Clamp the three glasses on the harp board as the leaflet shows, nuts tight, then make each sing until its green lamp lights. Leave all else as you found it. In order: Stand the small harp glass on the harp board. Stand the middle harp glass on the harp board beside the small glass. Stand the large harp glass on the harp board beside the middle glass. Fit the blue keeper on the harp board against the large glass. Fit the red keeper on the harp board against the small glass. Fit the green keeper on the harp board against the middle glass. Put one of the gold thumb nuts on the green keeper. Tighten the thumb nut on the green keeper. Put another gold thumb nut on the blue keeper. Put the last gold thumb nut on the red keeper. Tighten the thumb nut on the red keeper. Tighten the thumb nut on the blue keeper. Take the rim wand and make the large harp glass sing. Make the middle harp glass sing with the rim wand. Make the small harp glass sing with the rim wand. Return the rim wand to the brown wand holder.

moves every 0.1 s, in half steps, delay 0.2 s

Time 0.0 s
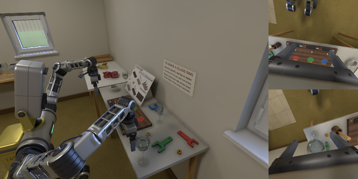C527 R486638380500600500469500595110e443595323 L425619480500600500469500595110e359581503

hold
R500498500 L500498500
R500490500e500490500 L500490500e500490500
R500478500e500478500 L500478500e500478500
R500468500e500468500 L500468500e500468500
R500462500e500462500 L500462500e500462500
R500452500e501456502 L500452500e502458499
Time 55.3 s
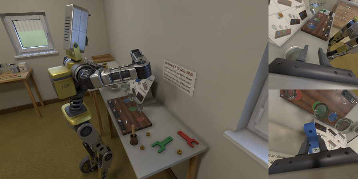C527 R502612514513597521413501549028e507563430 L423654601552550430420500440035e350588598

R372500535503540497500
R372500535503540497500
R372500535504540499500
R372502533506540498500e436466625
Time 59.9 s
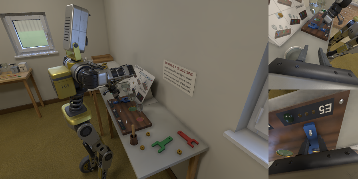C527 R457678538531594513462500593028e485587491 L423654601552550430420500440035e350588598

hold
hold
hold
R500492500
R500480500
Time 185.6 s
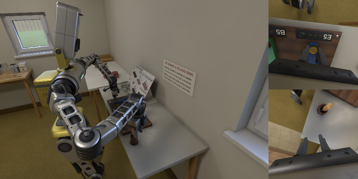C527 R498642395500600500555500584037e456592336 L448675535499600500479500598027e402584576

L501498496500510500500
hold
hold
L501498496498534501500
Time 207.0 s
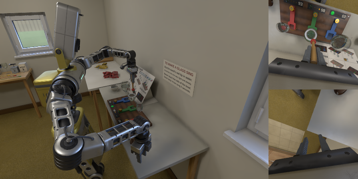C527 R501657370500600500555500584037e444590327 L489619516501600500463501593017e436567564

L462506460
L482506449
L499506445
L520506450
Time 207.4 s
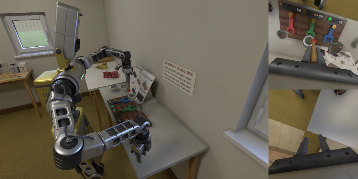C527 R501657370500600500555500584037e444590327 L481619511501600501462499593017e433567566

L537506461
L550508480
L554508497
L546508511
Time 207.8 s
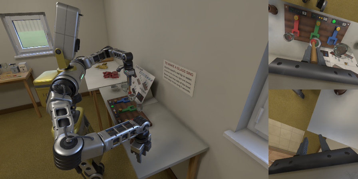C527 R501657370500600500555500584037e444590327 L486619502499600501463498593017e442566560

L534508518
L520506514
L510506509
hold
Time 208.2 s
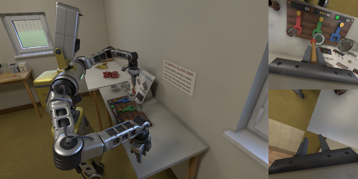C527 R501657370500600500555500584037e443590327 L493619504499600500463500593017e445567557

hold
L507508514
L511508526e492498507
L507508538e484498514
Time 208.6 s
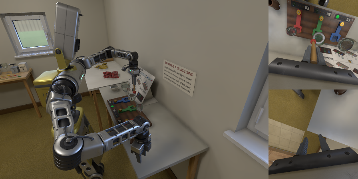C527 R501657370500600500555500584037e444590327 L494619504499600500463500593017e445567557

L502508546e479502518
L488508549e472504523
L476508545
L463508534
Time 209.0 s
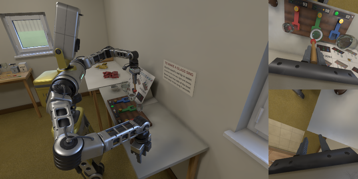C527 R501657370500600500555500584037e444590327 L495619511500600499463501593017e442567559

L457508522
L451508507
L452508492
L458508477
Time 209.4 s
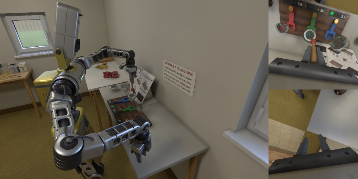C527 R501657370500600500555500584037e444590327 L488619516502600500463501593017e435567565

L466508465
L480508456
L493508451
L511508454
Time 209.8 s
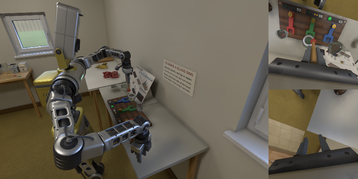C527 R501657370500600500555500584037e444590327 L481619511501600502462499593017e433567566

L524508460
L536508470
L544508482e526496478
L548508498
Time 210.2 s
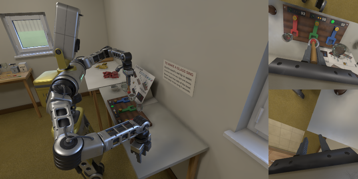C527 R501657370500600500555500584037e444590327 L484619503499600502462498593017e440566561

L546508511
L539508526
L531508538
L517508547
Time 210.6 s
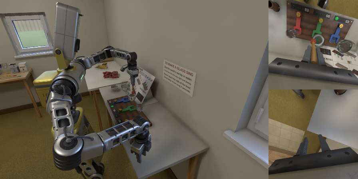C527 R501657370500600500555500584037e443590327 L492619503498600500463500593017e445566557

L503508550
L486508550
L473508544
L462508531
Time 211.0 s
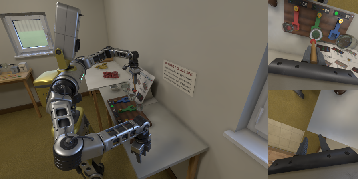C527 R501657370500600500555500584037e443590327 L495619511500600499463501593017e442567560

L454508519
L450508503
L454508489
L461508474
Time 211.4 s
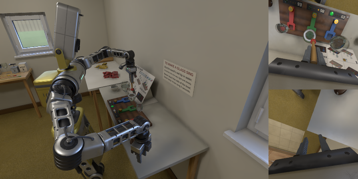C527 R501657370500600500555500584037e444590327 L488619516502600500462501593017e435568565

L469508462
L482508456e521492486
L496508453
L507508459
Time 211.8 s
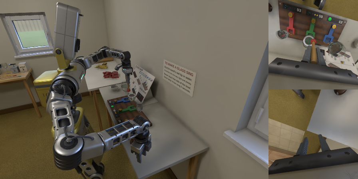C527 R501657370500600500555500584037e444590327 L481619511501600502462499593017e434568566

L511508471
L508508482
hold
hold
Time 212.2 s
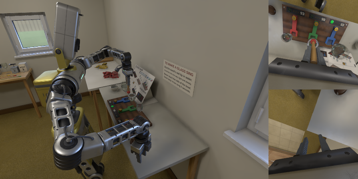C527 R501657370500600500555500584037e444590327 L482619504499600502462498593017e439566562

hold
L502496495
L499484498
L485472516
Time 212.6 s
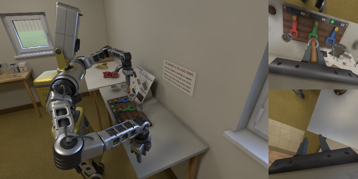C527 R501657370500600500555500584037e444590327 L482619504499600502462498593017e440566561

L467470537
L445488565
L425510587
L414522599
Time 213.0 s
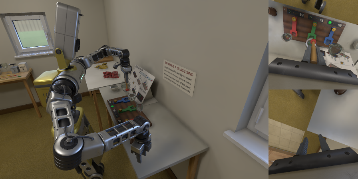C527 R501657370500600500555500584037e443590327 L478614509500600500463500593017e435565564

L412522599
L412522599
L414522599
L414522599
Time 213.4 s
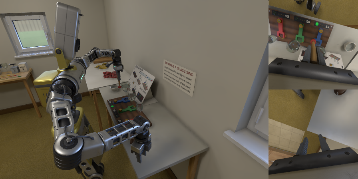C527 R501657370500600500555500584037e443590327 L460618530500600500463500593017e409571576

L414522599503498501500e358534479
L418524602509486501500e374534469
L425524605516474498500e390526461
L443528612528458496500e415514465
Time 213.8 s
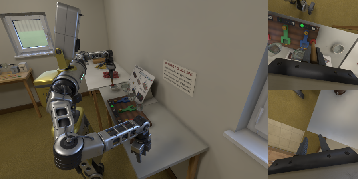C527 R501657370500600500555500584037e443590327 L442623551500600501461499592017e378578575

L464534617535446492500e446506473
L491538622540440488500e479504488
L511542626541440483500
L525546623537444480500
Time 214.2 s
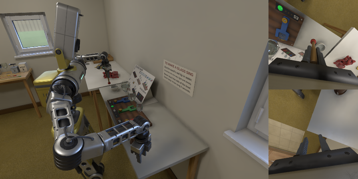C527 R501657370500600500555500584037e443590327 L431629574501598521434484573017e359582568

L529552611532452478500
L525560580524468483500e533498516
L517568547512484492500e528502513
L512554521
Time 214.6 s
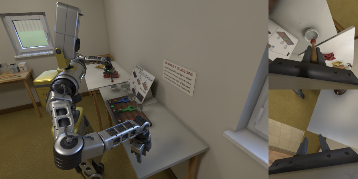C527 R501657370500600500555500584037e444589327 L435640599501589545410481539017e362580569

L506532506501500497500
L502516499
L502508499
hold
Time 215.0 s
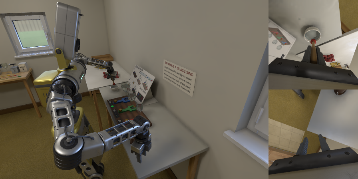C527 R501657370500600500555500584037e444590327 L436650603501588548408482535017e367580571

L500502500
hold
hold
L502508499
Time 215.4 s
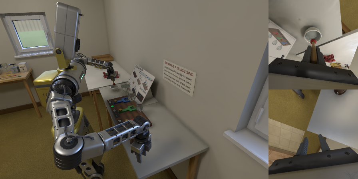C527 R501657370500600500555500584037e444590327 L436650603501588548408482535017e367580572

L502518499
L500530500
L500540500
L500546500
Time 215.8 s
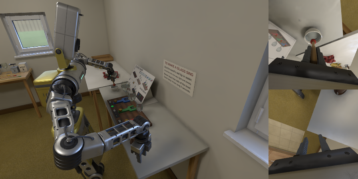C527 R501657370500600500555500584037e444590327 L437653603501588548408482535017e368580572

L500546500
L500534500
L499522498
hold
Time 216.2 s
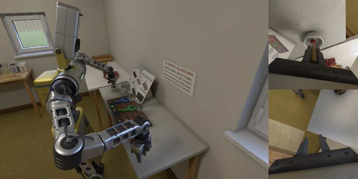C527 R501657370500600500555500584037e444590327 L436662603501588548408482535017e372579573

L500502500
hold
hold
hold
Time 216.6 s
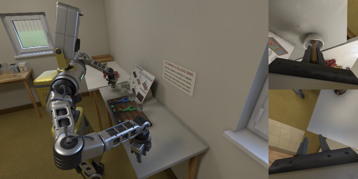C527 R501657370500600500555500584037e444590327 L436664602501588548408482535017e374579574

L500488500
L500472500
L500444500
L504418499
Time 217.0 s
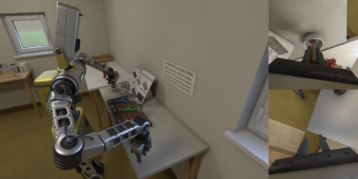C527 R501657370500600500555500584037e444590327 L437663603501588548408482535017e373579574

L524400491499504503500e488504496
L547390483496508506500e517504507
L566388476490514508500e546500515
L573390474486518509500
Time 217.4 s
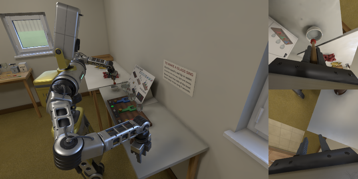C527 R501657370500600500555500584037e444590327 L440645601502588547409482537017e368579572

L577392472486520509500
L577394472486520509500
L577394472486522509500
L576396469486522509500
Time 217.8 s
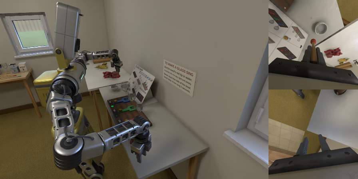C527 R501657370500600500555500584037e444590327 L455621596501592538416480551017e381578576

L579412448484524508500
L581434424484524508500e591458488
L577464402486524507500
L573488389487524505500
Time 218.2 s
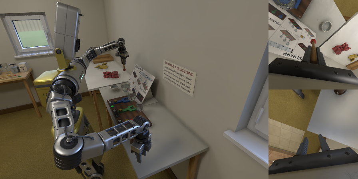C527 R501657370500600500555500584037e444590327 L472601586501596527427482566017e401572577

L568502382484522504500
L565504379484522504500
L553510375484524504500
L534518371484526502500
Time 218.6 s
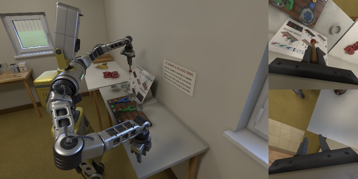C527 R501657370500600500555500584037e444590327 L487598562500599516440487579017e419565572

L501530372484524502500
L475540377485520501500e513510495
L463544390488516502500e509508497
L464542405492510501500e512506493
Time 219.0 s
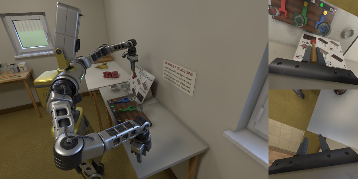C527 R501657370500600500555500584037e444590327 L492603535500600505456495590017e431565567

L474544435496506499500
L485544465
L493540488498500501500
L499532496
